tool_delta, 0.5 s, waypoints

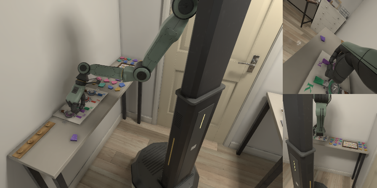R -360 750 802, -4 100 -3, -40 -5 -92, 0, tips 22 42 128, 25 67 130, 8 54 75, -14 51 67. Base. Camera 787, 2 60 80, 100 -3 0

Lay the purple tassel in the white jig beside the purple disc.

R494523519499499500501t501506497i501494497m500500500r500500500
